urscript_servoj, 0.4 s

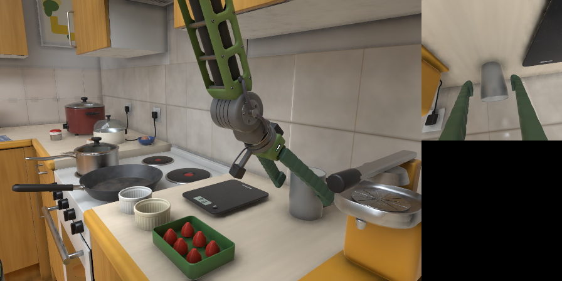R joints 0 48 109 0 -26 0, 831 5 83, 75 1 -66, -1 100 0, 122. Torso joints 152. Camera 227 -391 351, 60 77 -21, 79 -61 1
servoj([-0.0051, 0.8421, 1.9040, -0.0040, -0.4492, 0.0046])
rq_move(33)
set_torso([0.152])

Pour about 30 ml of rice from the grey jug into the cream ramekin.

servoj([-0.0354, 0.9609, 1.7554, 0.1587, -0.4253, -0.0867])
